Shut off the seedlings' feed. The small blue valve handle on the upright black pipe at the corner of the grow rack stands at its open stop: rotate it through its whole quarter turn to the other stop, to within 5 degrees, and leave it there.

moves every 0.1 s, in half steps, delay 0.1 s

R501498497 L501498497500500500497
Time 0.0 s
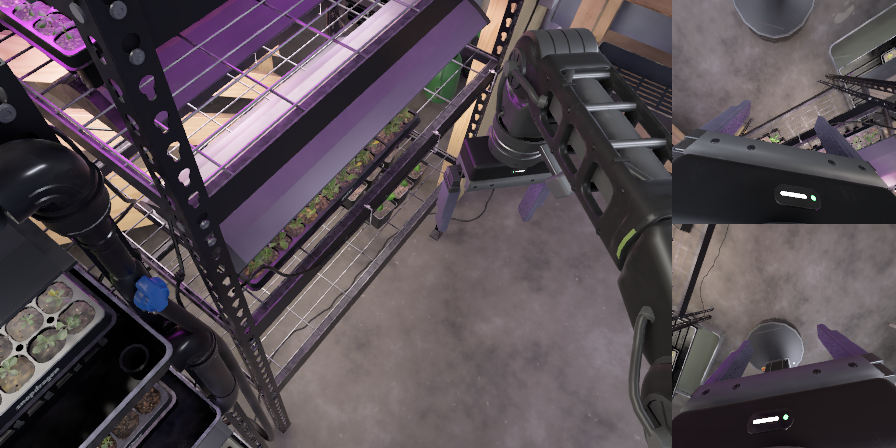C557 R653648333500600500599500514110e673565252 L551649348500600500401500486110e558574264

L489490493502502503500
L471478488506506510492
L451466479511512517500
L435454472514514522492
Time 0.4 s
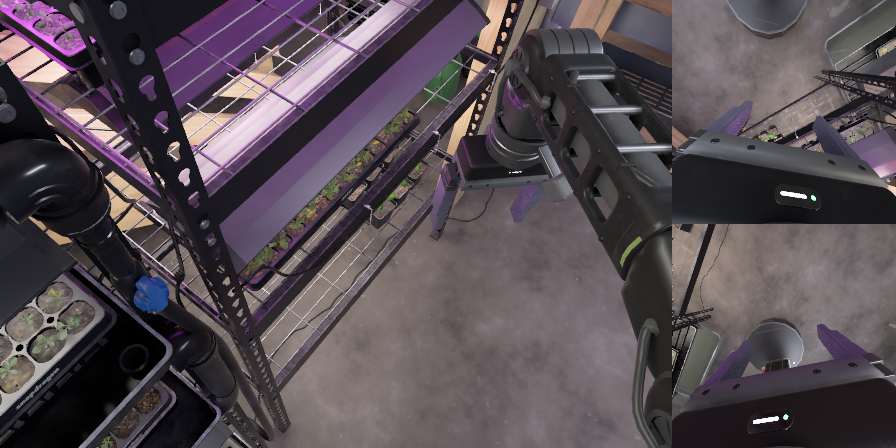C557 R653648333500600500599500514110e673565252 L545645346493600504401493491102e556572258

L426448469514516526500
L427450466514516529495
L428452465514514529500
L430452464512514530495
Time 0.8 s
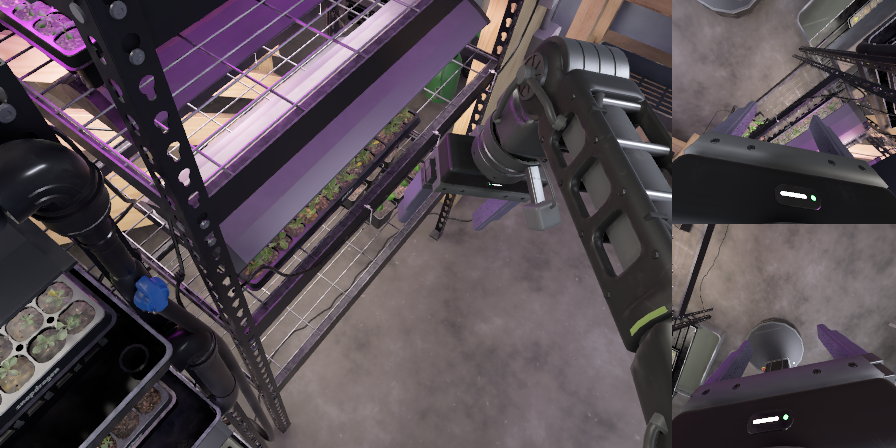C557 R653648333500600500599500514110e672565252 L529634339474595517404474501092e548568242

L432454463511514529500
L435456461511514529495
L437456460510512531500
L438456458510512531495
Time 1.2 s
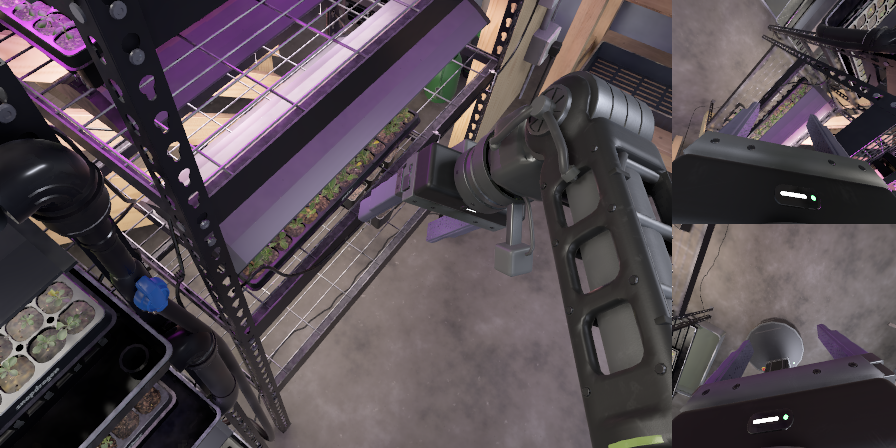C557 R653648333500600500599500514110e672565252 L512623330454584531414450508078e538570227

L440458457509512532500
L439460456509510532495
L442462456509510532500e480524430
L444462452510510534496e495522425
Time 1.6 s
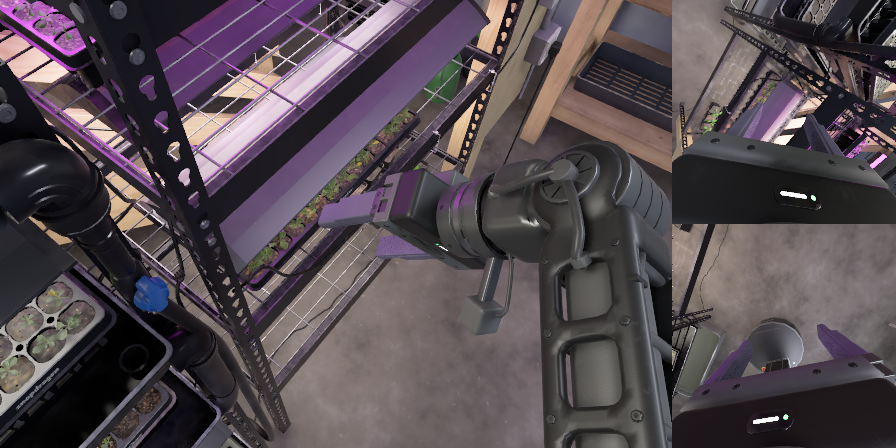C557 R653648333500600500599500514110e672565252 L501616322441570540427432511072e530576211

L447464450510508534500e508520422
L450464451510508534500e513522423
L450466451507510533500
L452468450507508533500
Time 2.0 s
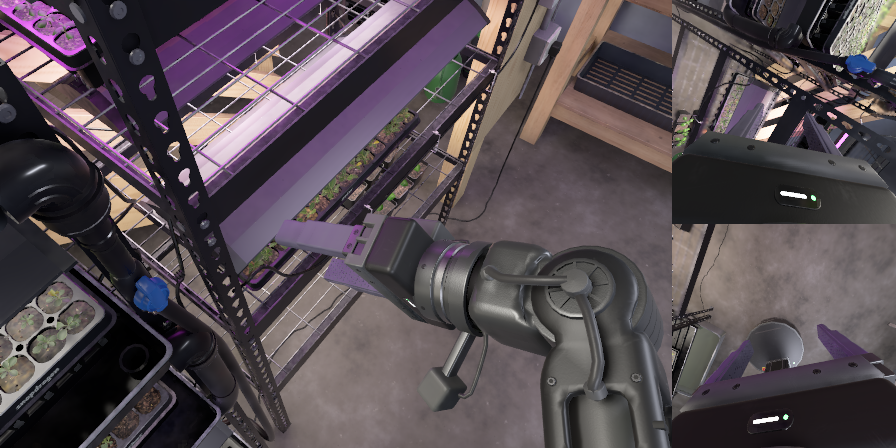C557 R653648333500600500599500514110e672565252 L488607310427547550451414510068e531582194

L454470449507508533500
L455470448508508535497
L457472447508506535500
L460472447508506535500
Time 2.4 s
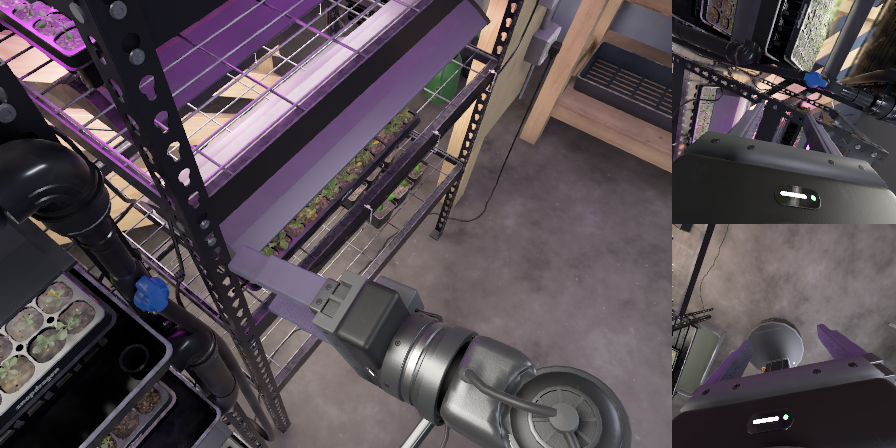C557 R653648333500600500599500514110e672565252 L479602300421527555473404507065e534592178

L464474450509506532500e514560439
L469478451506504529500e513562445
L474482459504504526500
L481486470504502521500
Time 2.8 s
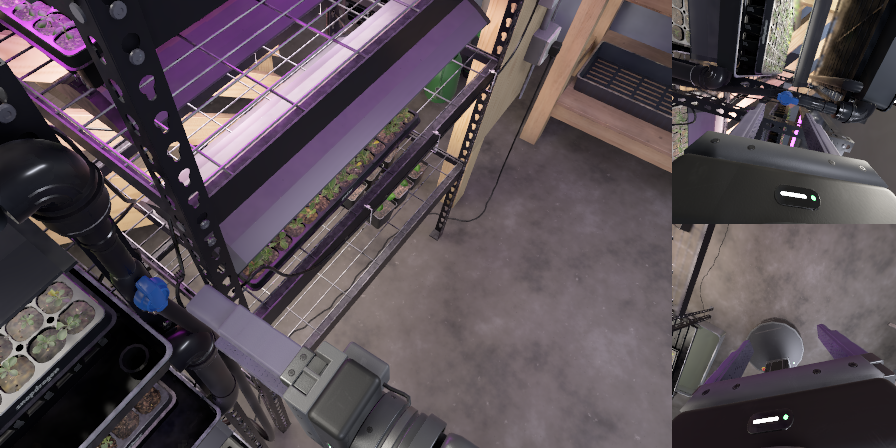C557 R653648333500600500599500514110e672565252 L471597289420504560497400503065e537605166

L490492480503502512500
L495496489502502506500
hold
hold
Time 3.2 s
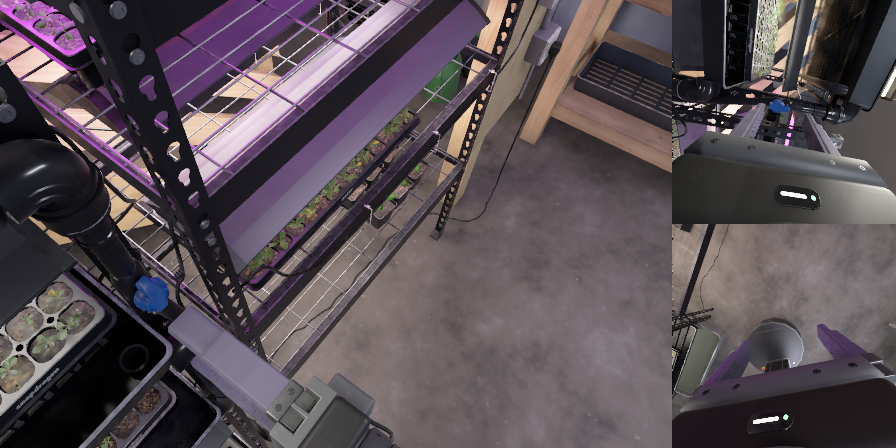C557 R653648333500600500599500514110e672565252 L470596286420500560502400502065e538609163

hold
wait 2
L503496501
hold
hold
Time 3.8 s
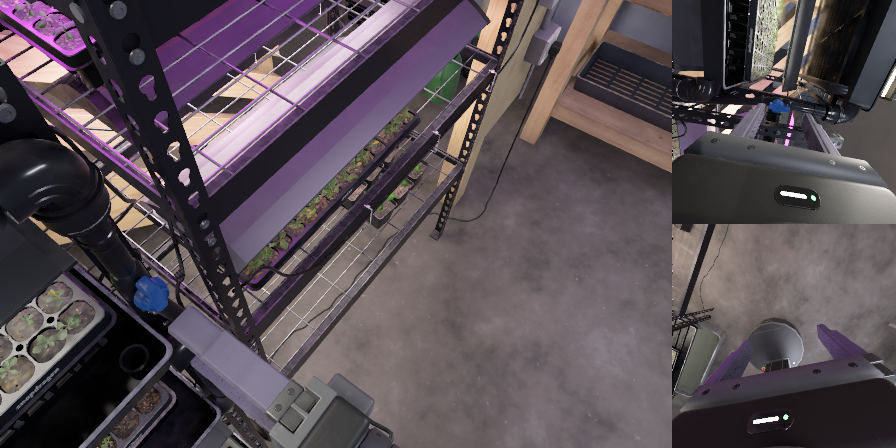C557 R653648333500600500599500514110e672565252 L470596287420500560501400502065e538609163

hold
L494502509502500499500
L486506518
L479508527502500499500
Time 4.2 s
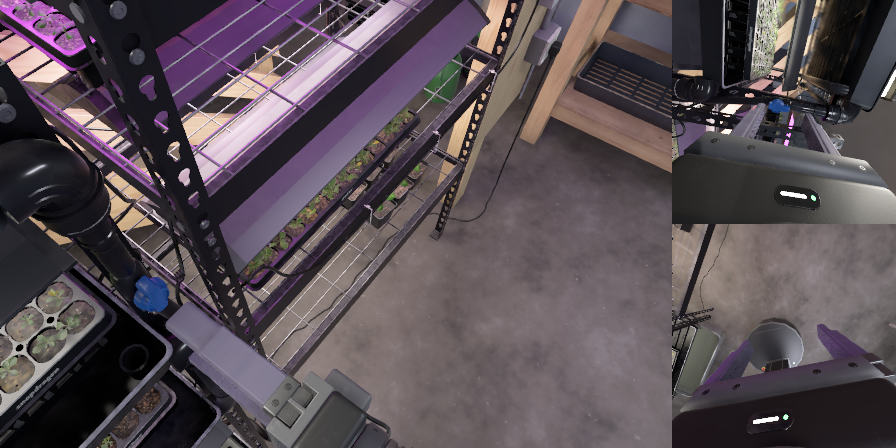C557 R653648333500600500599500514110e672565252 L468597289420500560501400501065e536608165

L474506530503500498500
L470504528
L473502524
L478500518
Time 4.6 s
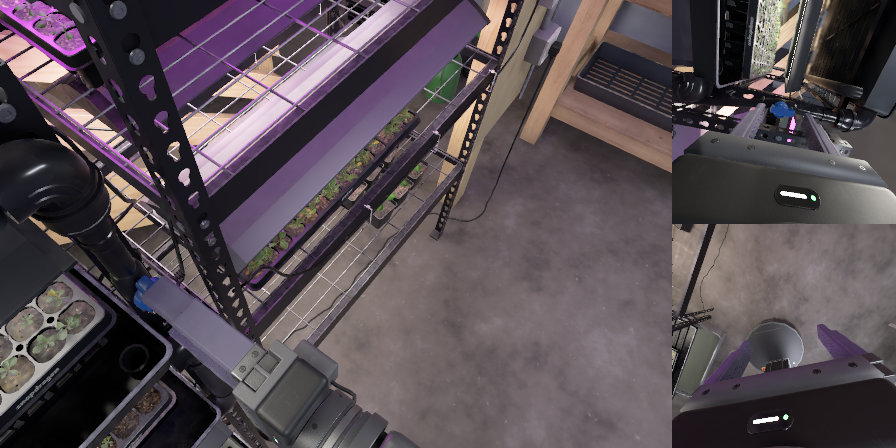C557 R653648333500600500599500514110e672565252 L462598295420500561500400500065e530605171

L484498512500500500460
L491498508500500500460
L496498505501500502460
hold
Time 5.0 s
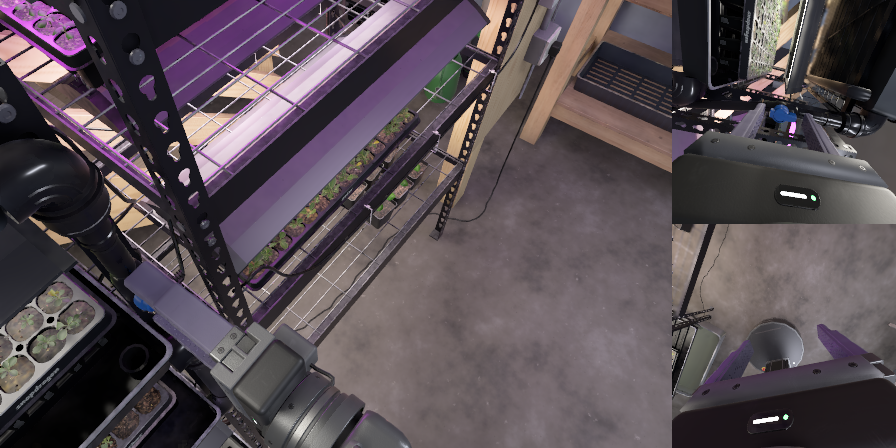C557 R653648333500600500599500514110e672565252 L459598297420500560500400500055e527604173

L502498499500500500460
L502498499500500500460
L502498499500500500490
L502498499500500500490
L502498499500500500490
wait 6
L503496498490500506500
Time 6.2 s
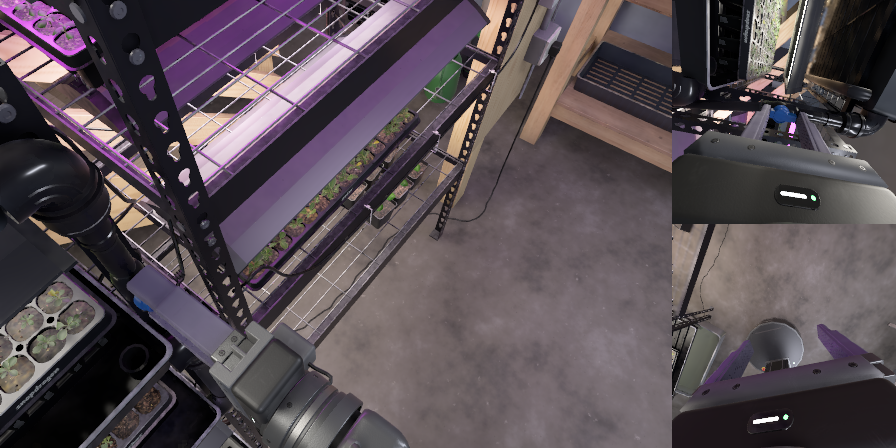C557 R653648333500600500599500514110e672565252 L459598297420499561500400500047e527604173

L503498498479500516500
L504496500467500526500
L504498500456500535500
L504498500447500540500
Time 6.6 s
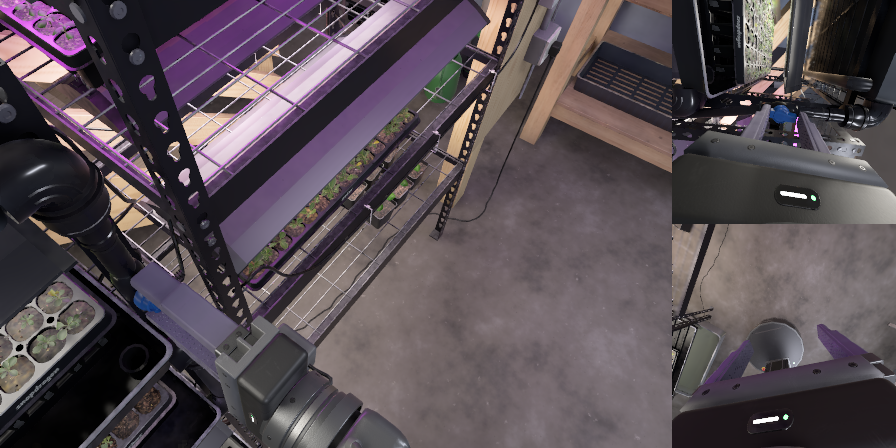C557 R653648333500600500599500514110e672565252 L459598298421500561516404521047e532598174

L504498500443498545500e536460513
R502500499 L504498500440498547500
L504498500440498547500
L504498500442498546500
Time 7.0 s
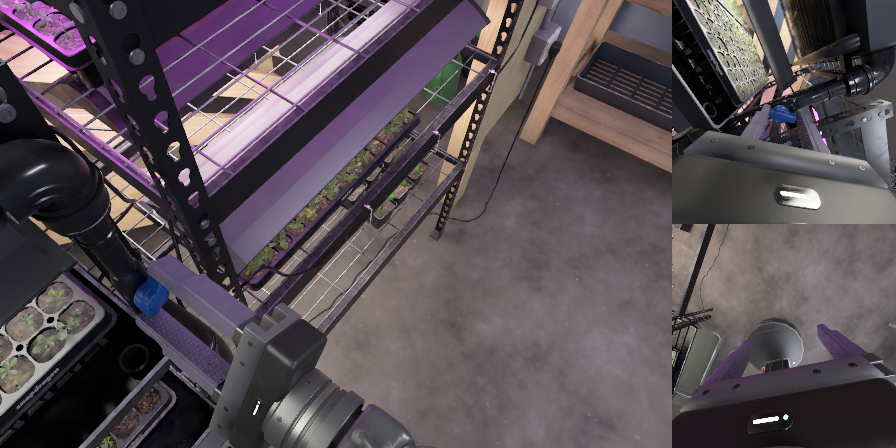C557 R653648333500600500599500514110e672565252 L459598298421500561541426554047e540590177

L503498498442500546500
L503498498443500545500
L503498498447500543500
L503498498455500538500
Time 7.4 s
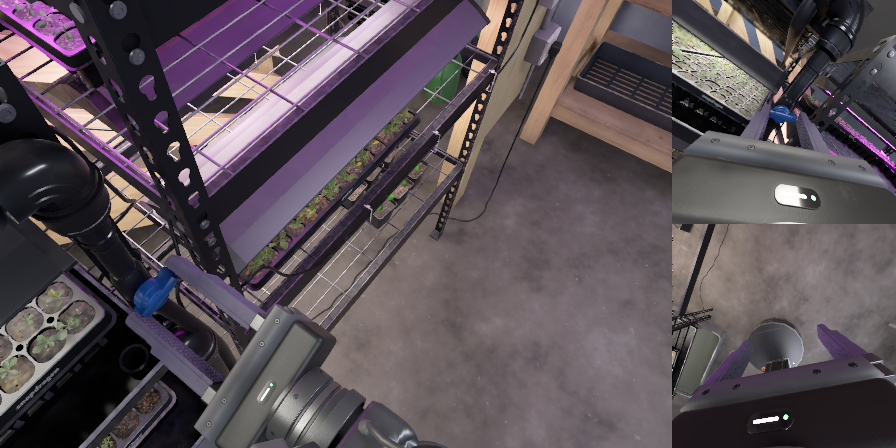C557 R653648333500600500599500514110e672565252 L459599298421501561559476577047e548583181

L503498498463500531500
L503498498473500524500
L502496496482500516500
hold
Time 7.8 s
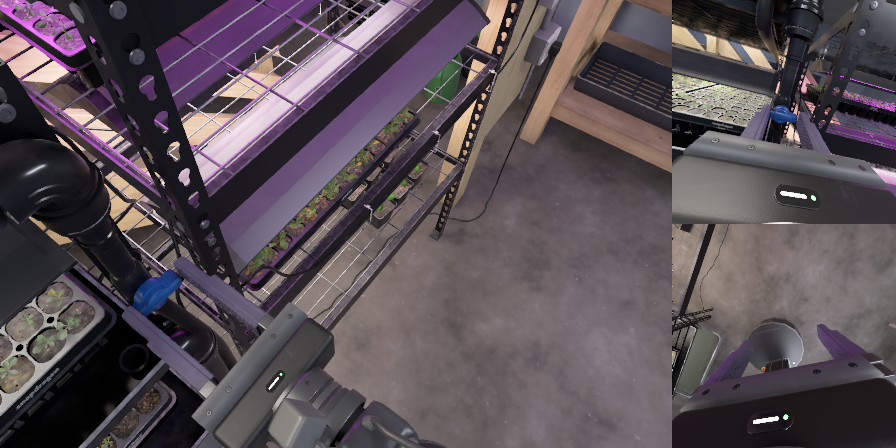C557 R653648333500600500599500514110e672565252 L459599298421501561561501579047e551580183

L503496498493500507500
hold
hold
L503496498494500509519
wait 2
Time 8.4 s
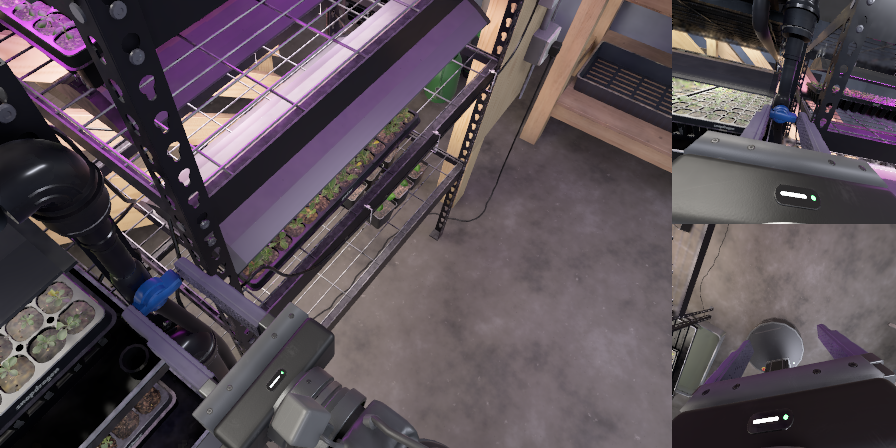C557 R653648333500600500599500514110e672565252 L459599298421501561561501579047e551580183

hold
hold
L499500498498500501500
L501500497
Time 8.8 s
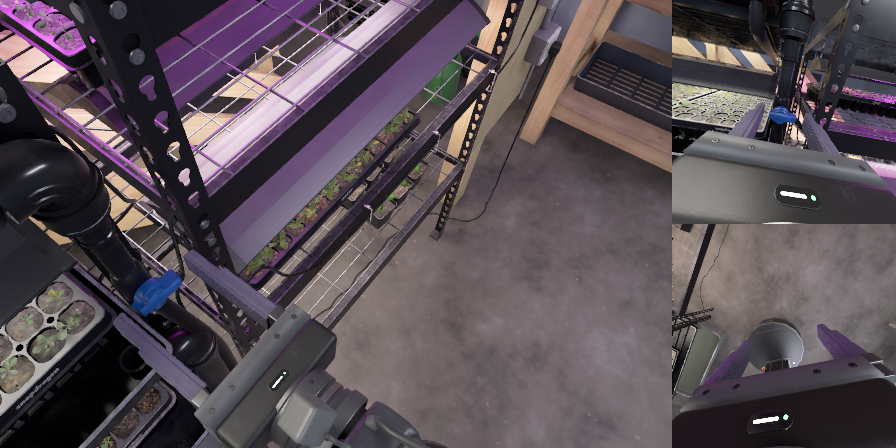C557 R653648333500600500599500514110e672565252 L460599298421500561561505579066e551580183

L512500490
L524498482
L540488470
L554478461
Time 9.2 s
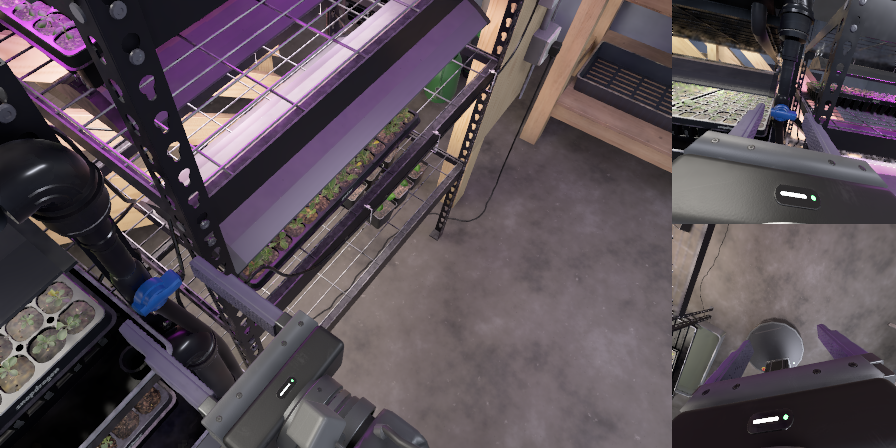C557 R653648333500600500599500514110e672565252 L463599296421500561561505579066e557582179

L559466458
L554460461
L541464472
L527474483
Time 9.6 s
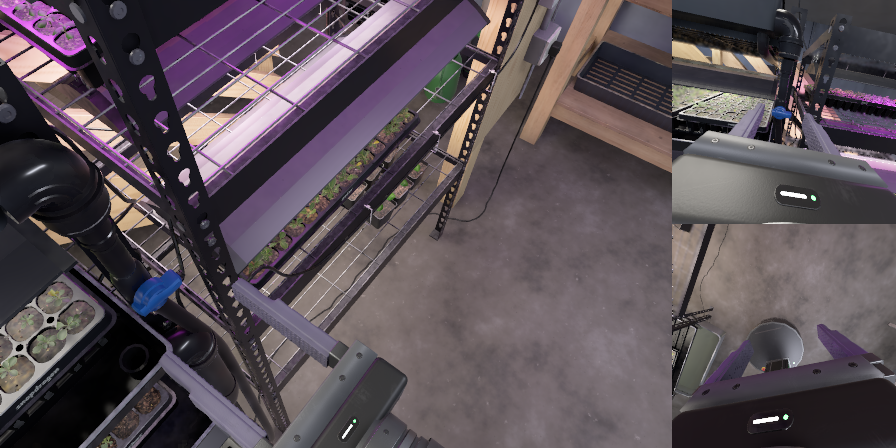C557 R653648333500600500599500514110e672565252 L476590286420500561561505579066e575586174

L514486491
L503494498
hold
hold
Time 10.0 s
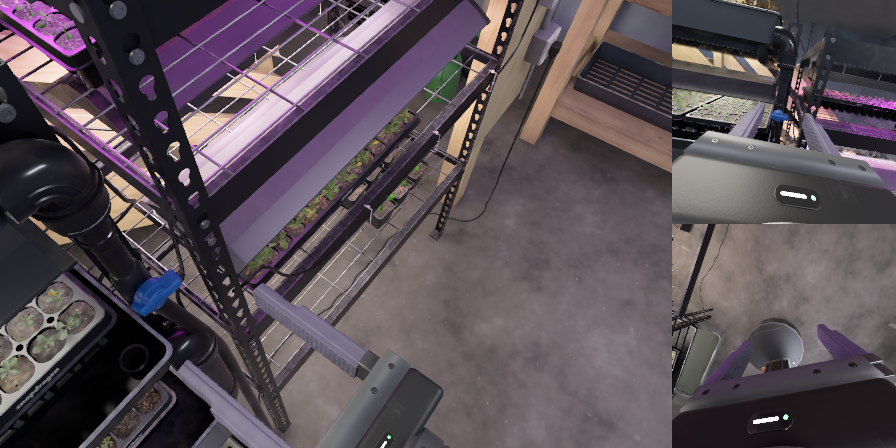C557 R653648333500600500599500514110e672565252 L477589285421500561561505579066e579586174

hold
hold
hold
L499500498
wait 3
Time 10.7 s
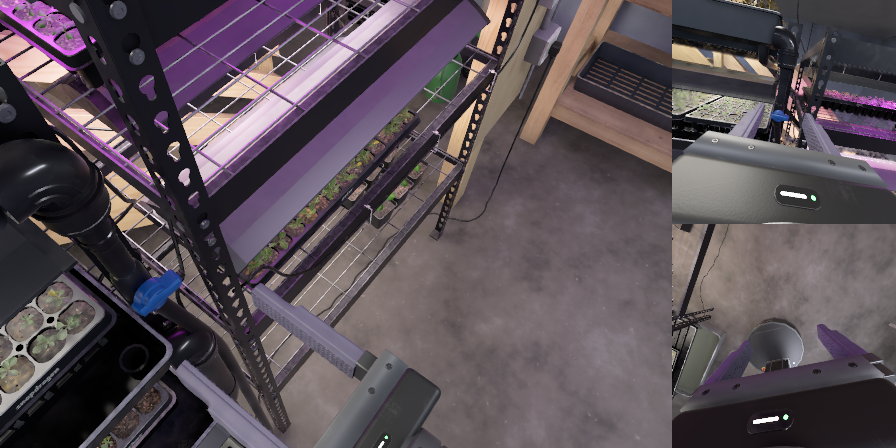C557 R653648333500600500599500514110e672565252 L477589285421500561561505579066e579586174

hold
hold
hold
hold
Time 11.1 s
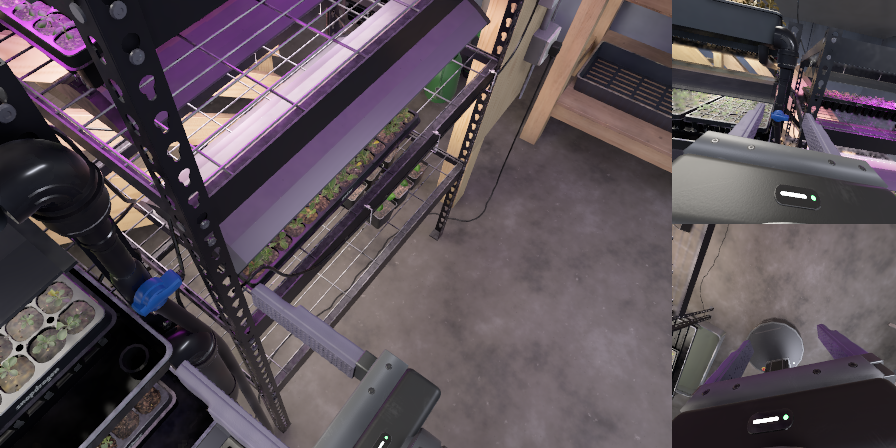C557 R653648333500600500599500514110e672565252 L477589285421500561561505579066e579586174

hold
hold
hold
hold
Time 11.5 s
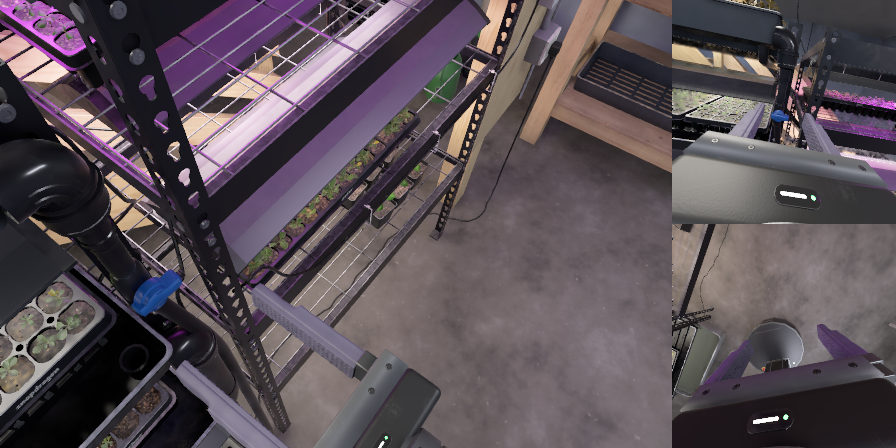C557 R653648333500600500599500514110e672565252 L477589285421500561561505579066e579586174

done
